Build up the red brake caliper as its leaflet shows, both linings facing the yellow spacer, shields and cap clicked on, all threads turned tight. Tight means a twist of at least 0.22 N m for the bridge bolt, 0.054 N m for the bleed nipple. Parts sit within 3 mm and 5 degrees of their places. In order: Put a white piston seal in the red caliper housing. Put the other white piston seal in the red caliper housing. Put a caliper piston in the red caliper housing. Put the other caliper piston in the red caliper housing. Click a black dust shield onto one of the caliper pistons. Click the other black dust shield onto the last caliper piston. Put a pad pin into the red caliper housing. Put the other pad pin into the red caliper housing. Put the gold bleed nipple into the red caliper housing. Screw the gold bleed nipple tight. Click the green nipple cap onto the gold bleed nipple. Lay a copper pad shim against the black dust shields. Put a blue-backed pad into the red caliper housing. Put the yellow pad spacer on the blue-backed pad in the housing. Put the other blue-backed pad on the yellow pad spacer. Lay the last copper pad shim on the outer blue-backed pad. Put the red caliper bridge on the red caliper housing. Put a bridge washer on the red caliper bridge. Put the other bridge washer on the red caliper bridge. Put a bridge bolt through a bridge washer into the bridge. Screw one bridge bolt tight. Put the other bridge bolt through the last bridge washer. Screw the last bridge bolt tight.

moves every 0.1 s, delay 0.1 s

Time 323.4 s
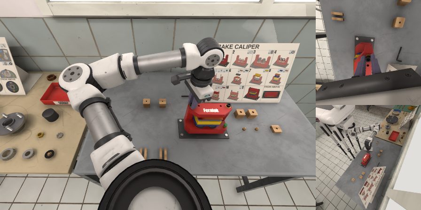C552 R535611337499600500468500595015e448566322 E497552

hold
hold
R500500500500497500500
R500500500500477500500
R500500501500454500500
R500500501500440500500
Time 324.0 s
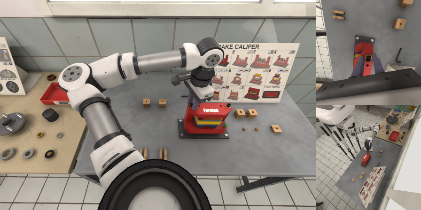C552 R535611337499600499458500591025e448566322 E497552

R500500500500437500500
R500500500500437500500
R500500500500437501500
R500500500500436501500
R500500499500436500500
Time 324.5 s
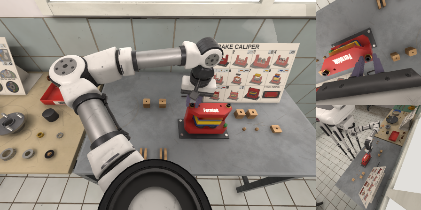C552 R535611337499600499400499506025e447558320 E497552

R500500500500437500500
R500500500500437500500
R500500500500437500500
R500500500500437500500
R500500500500437500500e501486495
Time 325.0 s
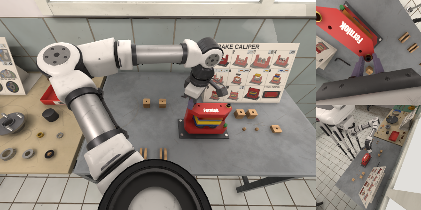C552 R535611337500600499451499413025e447549317 E497552

R500499500500437500500e499497498
R500500500500437500500
R500500500500437500500e499504501
R500500500500437500500
R500500500500437500500e500505502
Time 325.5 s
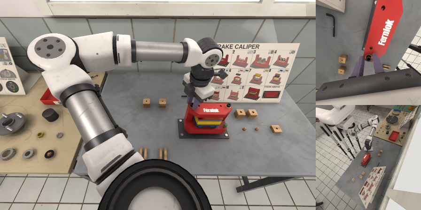C552 R535611337500600500547500411025e448545316 E497552

R500500500500437501500e501498500
R501500500500437500500e501502501
R500500500500437500500e501500500
R500500500500436500500e501498500
R500500500500436501500e501502502
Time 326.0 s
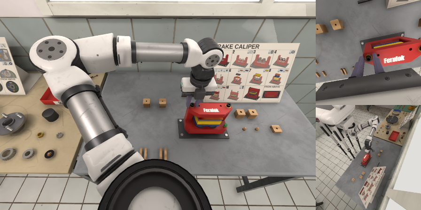C552 R535611337500600500600500502025e448545316 E497552

R501500500500440501475
R500500500500460500500
R500500500500482500500
hold
R500500500
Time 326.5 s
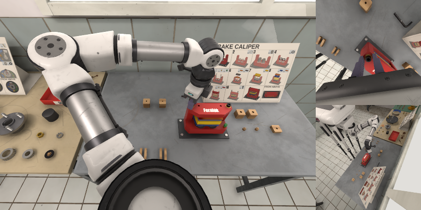C552 R535611337500600501559500581025e448543316 E497552

hold
R500500500500503500500
R500500500500523500500e498512504
R500500500500546500500
R500500500500559500500
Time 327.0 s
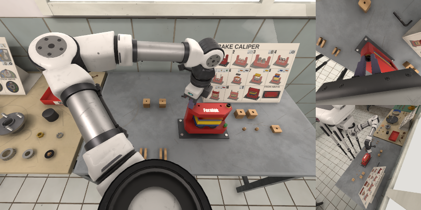C552 R535611337500600500567500574015e448545316 E497552

R500500500500562500500
R500500500500563500500
R500500500500563499500
R499500500500563499500e498522504
R499500500500563500500
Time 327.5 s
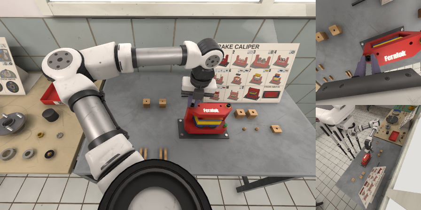C552 R535611337500600501599500487015e447554319 E497552

R499500500500563500500
R499500500500563499500
R499500500499563499500
R500500500499563500500e501518504
R500500500500563500500
